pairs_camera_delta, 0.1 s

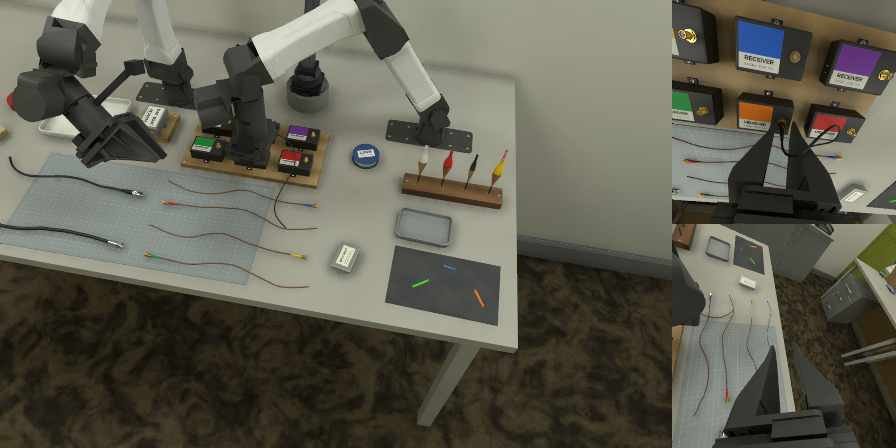R -302 -118 940, 67 73 14, -14 31 -94, 24. L -155 -160 1178, -3 57 82, 98 18 -9, 20. Camera 928, 4 -58 -82

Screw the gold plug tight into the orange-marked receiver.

R: position x=+0 y=+0 z=+0 | L: position x=-1 y=-1 z=-3 rotation rx=+0.6 ry=-14.9 rz=-20.3
